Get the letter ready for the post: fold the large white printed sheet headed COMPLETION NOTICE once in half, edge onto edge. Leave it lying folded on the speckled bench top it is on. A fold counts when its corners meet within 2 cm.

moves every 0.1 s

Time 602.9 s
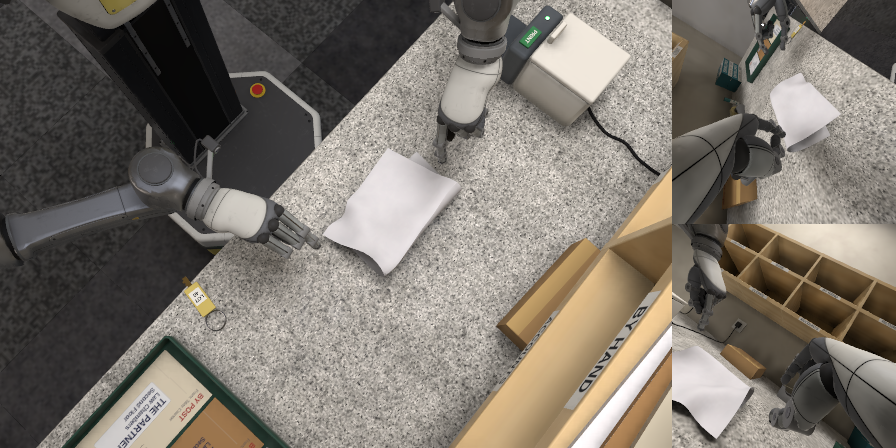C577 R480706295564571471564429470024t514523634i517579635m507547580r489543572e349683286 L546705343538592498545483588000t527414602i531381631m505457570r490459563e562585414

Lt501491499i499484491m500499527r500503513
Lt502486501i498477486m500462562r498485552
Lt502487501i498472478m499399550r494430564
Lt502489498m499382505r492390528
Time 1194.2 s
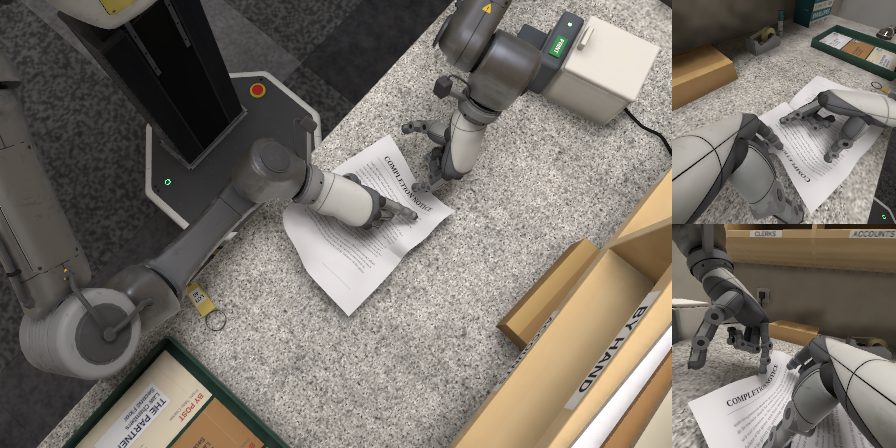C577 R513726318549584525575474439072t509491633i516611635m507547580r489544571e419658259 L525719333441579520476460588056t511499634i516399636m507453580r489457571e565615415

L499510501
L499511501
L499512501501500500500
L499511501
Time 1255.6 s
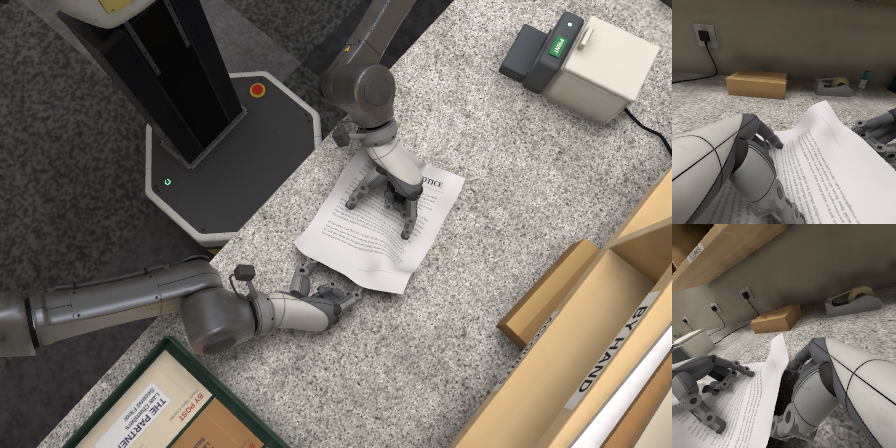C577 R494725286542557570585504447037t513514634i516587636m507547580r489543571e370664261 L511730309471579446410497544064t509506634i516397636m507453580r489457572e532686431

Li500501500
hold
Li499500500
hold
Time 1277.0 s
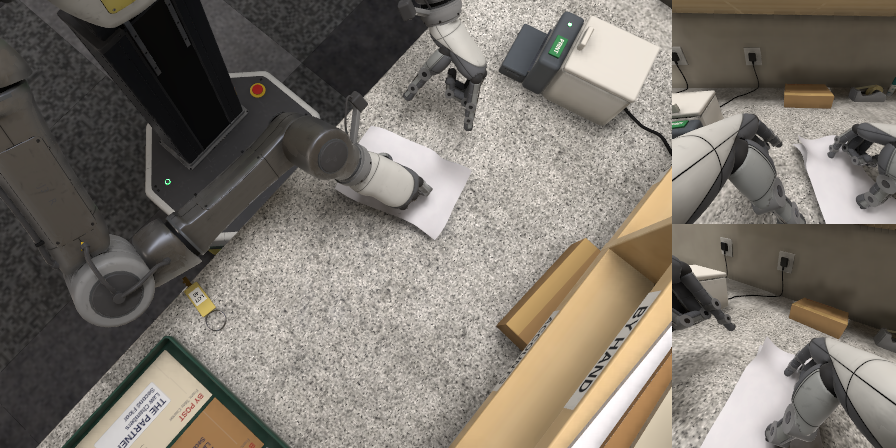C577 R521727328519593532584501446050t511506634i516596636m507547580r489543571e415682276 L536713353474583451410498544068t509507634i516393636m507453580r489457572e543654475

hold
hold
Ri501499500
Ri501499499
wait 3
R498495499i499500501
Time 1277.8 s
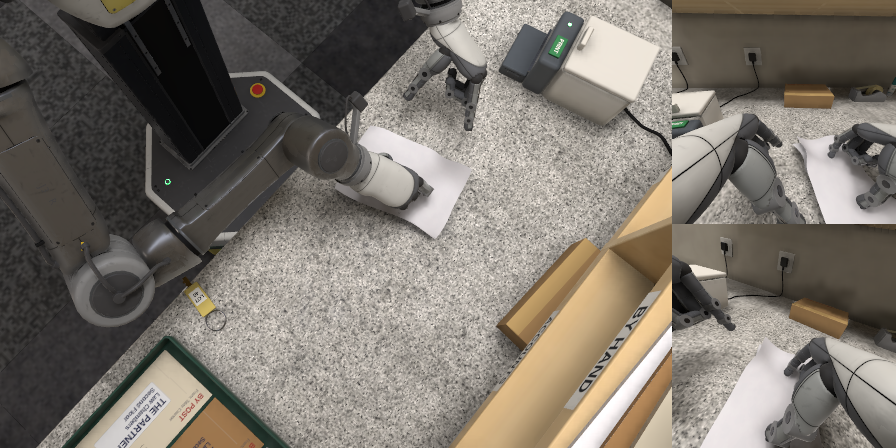C577 R521727328519593532584501446049t511506634i517595635m507547580r489543571e415682276 L536713353474583451410498544068t509507634i516393636m507453580r489457572e543654475

R498491498
R498490498
R498490499
hold
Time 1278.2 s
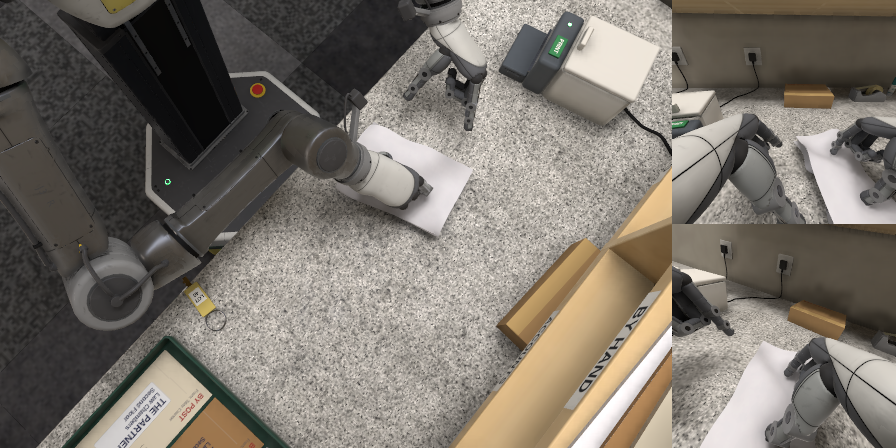C577 R521723327520593532584501446049t511506634i516595636m507547580r489543571e416681275 L536713353474583451410498544068t509507634i516393636m507453580r489457572e543654475

R498497500
hold
hold
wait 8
R498496499
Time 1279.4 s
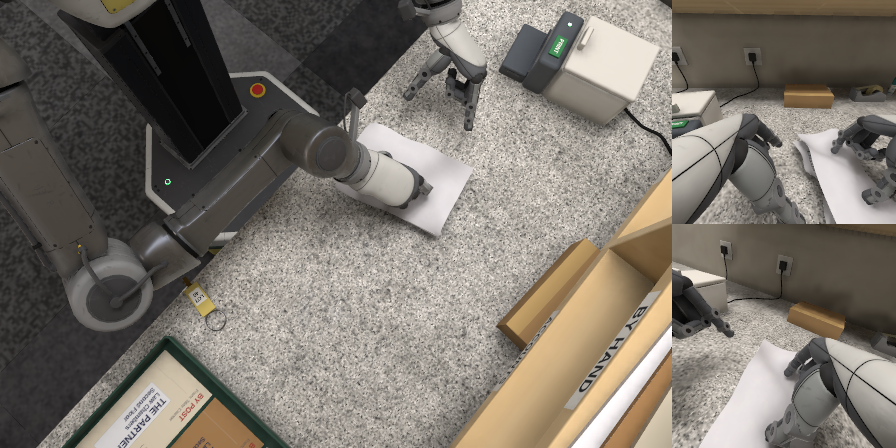C577 R521723327519593532584501446049t511506634i516595636m507547580r489543571e416680275 L536713353474583451410498544068t509507634i516393636m507453580r489457572e543654475

R498493498
R497491497
R497491497e501493493
R497491496
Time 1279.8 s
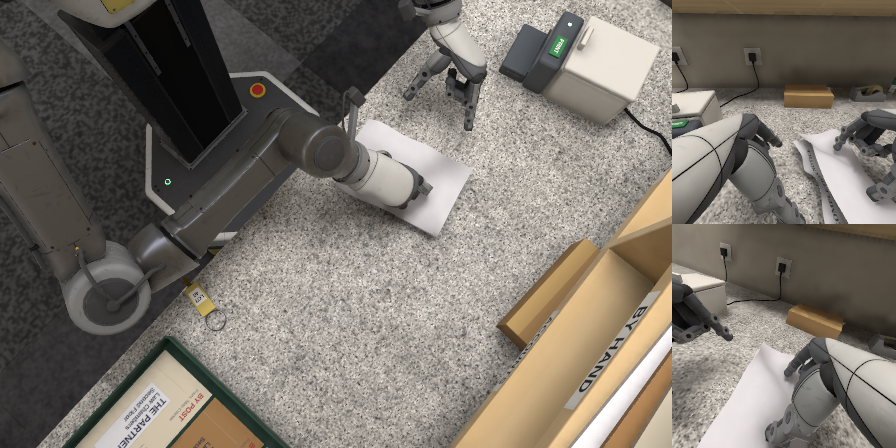C577 R520720326520593532584501446049t511506634i516595636m507547580r489543571e416679273 L536713353474583451410498544068t509507634i516393636m507453580r489457572e543654475

R497492497
R498495498
hold
R499499500
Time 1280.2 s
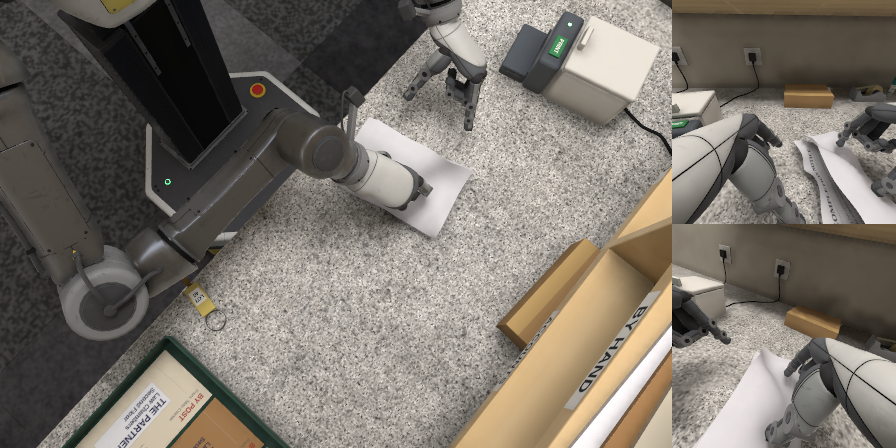C577 R520718325519593532584501446049t511506634i516595636m507547580r489543571e416677272 L536713353474583451410498544068t509507634i516393636m507453580r489457572e543654475

hold
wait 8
R497495498
R496492496501500499500
R495490494502500499500
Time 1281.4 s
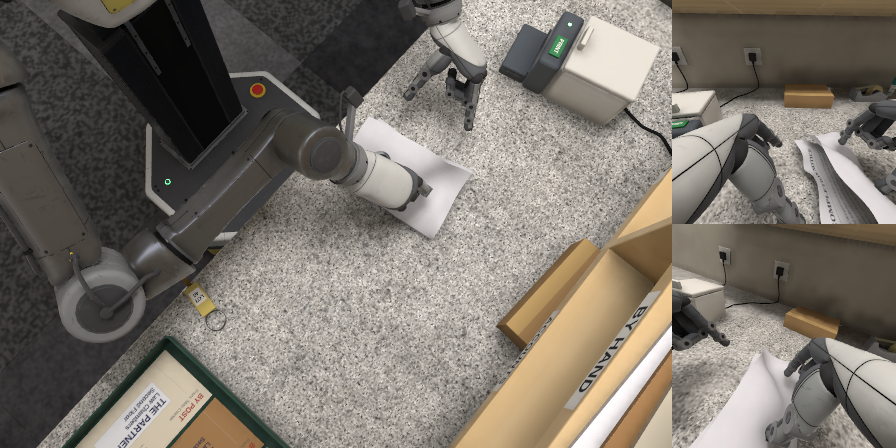C577 R519716324520592533584501446049t511506634i516595636m507547580r489543571e415677271 L536713354474583451410498544068t509507634i516393636m507453580r489457572e543654475

R495491493502500499500
R495491493502500499500
R495492494502500499500
R494492493502500499500
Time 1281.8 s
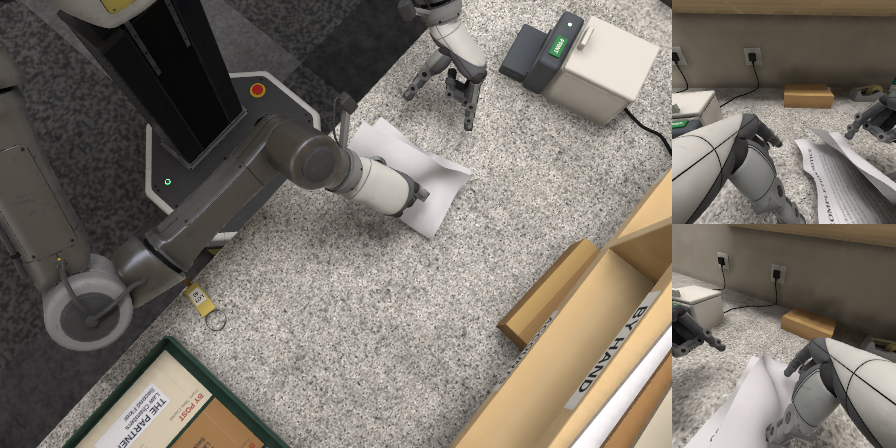C577 R518712321521591535584502446049t511506634i516595636m507547580r489543571e412675269 L536713353474583451410498544068t509507634i516393636m507453580r489457572e543654475

R494492492
R494492492501500498500
R495493492501500498500
R496496495
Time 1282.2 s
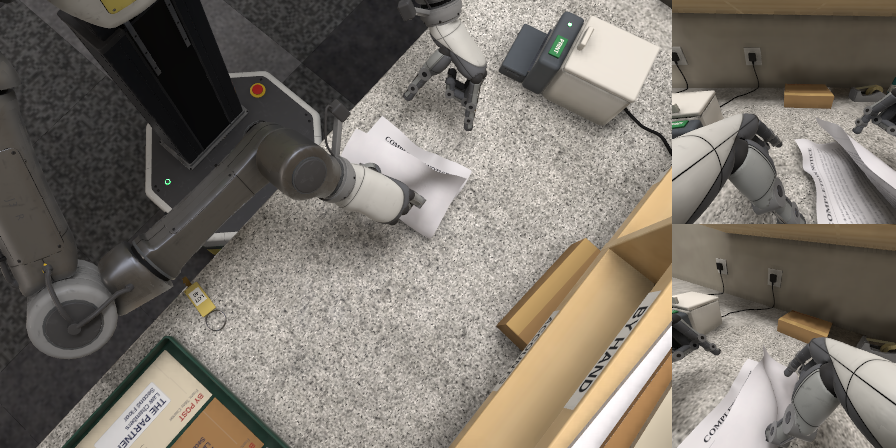C577 R516710319523590537584501446049t511506634i516595636m507547580r489543571e408674266 L536713353474583451410498544068t509507634i516393636m507453580r489457572e543654475

R498498498501500500500 L498500499t500501500i500497499
L493504491499500501500
L488508483497500502500t500501500
L487510480497500502500
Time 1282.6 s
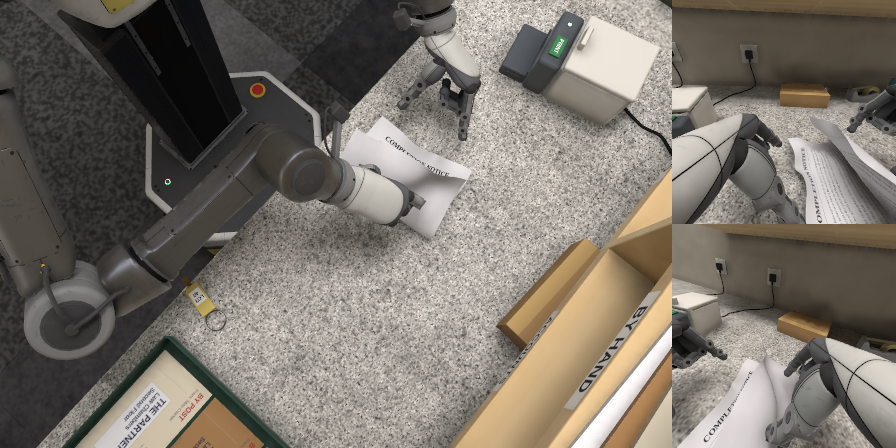C577 R516710318523590537584501446049t511506634i516595636m507547580r489543571e407673266 L533716349472581449410497544069t509508634i516392636m507453580r489457572e542659472

L488511482497500501500
L490511485497500501500
L491511488e495515489
L493512491e496512489
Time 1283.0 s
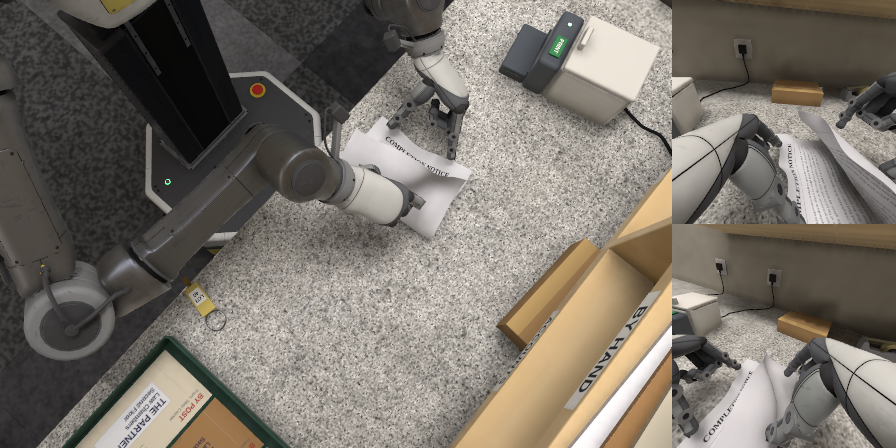C577 R516709318523590537584501446049t511506634i516595636m507547580r489543571e408673266 L529721342471579446410497544069t509508634i516392636m507453580r489457572e539667467

L494513492e496512490
L495512494e495511493
L497510496e496508495
L497509498e497506496
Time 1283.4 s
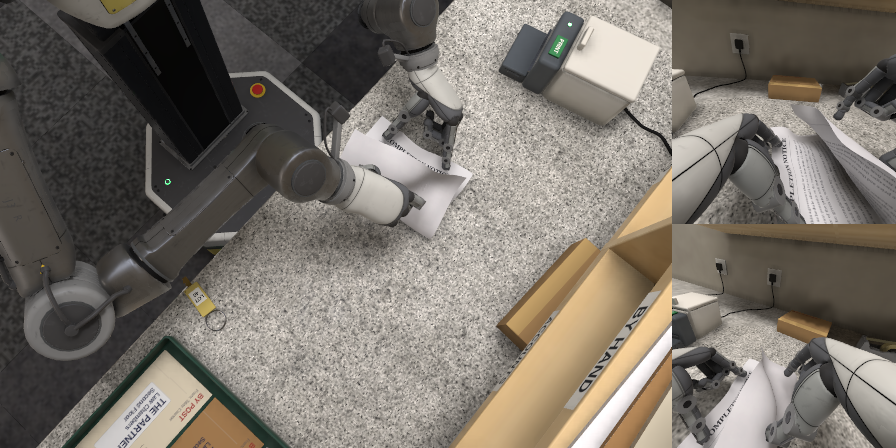C577 R516709318523590537584501446049t511506634i516595636m507547580r489543571e408673266 L528726340471579446410497544069t509508634i516392636m507453580r489457572e537671464

L498509499
L499508500500500501500
L499507500
L499507500
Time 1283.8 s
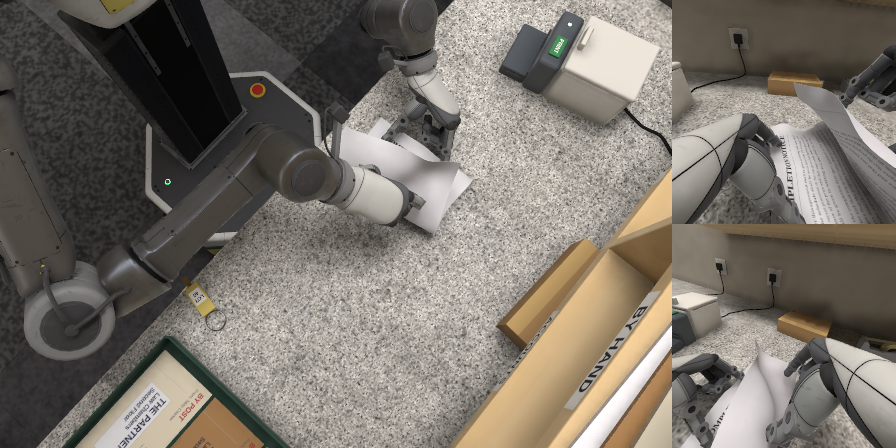C577 R516709318523590537584501446049t511506634i516595636m507547580r489543571e408673266 L528730340470579446410496544069t509508634i516392635m507453580r489457572e536673463

L499505500
L499502500
Li500497499
hold
